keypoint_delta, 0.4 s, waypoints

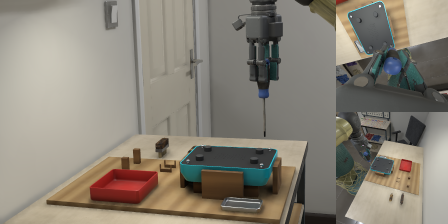R 237 199 1384, 0 100 -1, 77 1 64, 31. Base. Camera 1339, -1 20 98, 100 4 0

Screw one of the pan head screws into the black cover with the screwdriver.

R509500487541500513462500488 B500500500
